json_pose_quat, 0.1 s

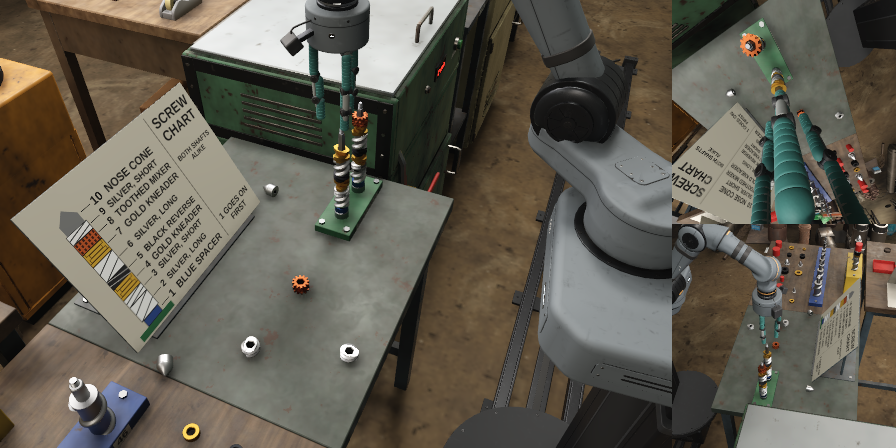R 533 -196 279, 0 0 -100, -99 -14 0, 47. Base. Camera 265 612 841, 23 -67 -70, -95 -32 -1
{"arm": {"position": [0.533, -0.196, 0.279], "rotation": [0.001, 0.755, -0.656, -0.001], "gripper": 0.047}, "base": [0.000, 0.000, 0.000]}

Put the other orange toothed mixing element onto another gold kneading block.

{"arm": {"position": [0.537, -0.150, 0.256], "rotation": [0.001, 0.747, -0.665, -0.001]}}
